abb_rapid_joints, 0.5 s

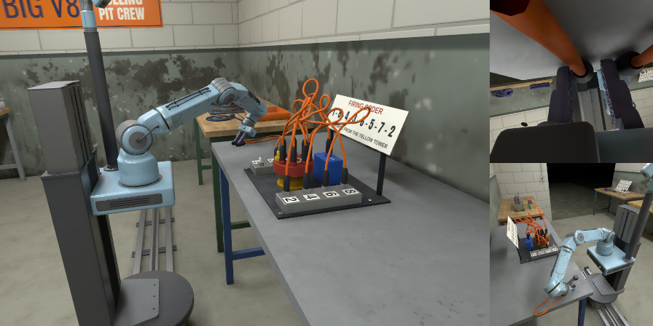R joints -17 67 33 60 -60 127 -19, 510 300 865, -65 -24 -72, 35 -94 0, 27. Torso joints 488. Base. Camera 196 -1250 1297, 21 92 -33, 97 -23 -3
MoveAbsJ [-17.0,67.0,33.2,59.9,-59.8,126.6,-18.9], vmax, fine, tool0;
g_MoveTo 26.6;
Set_torso [487.8];
Set_base [0.0,0.0,0.0];

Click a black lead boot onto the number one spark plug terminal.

MoveAbsJ [-17.0,67.0,33.1,59.9,-59.8,126.6,-19.0], vmax, fine, tool0;
g_MoveTo 1.1;
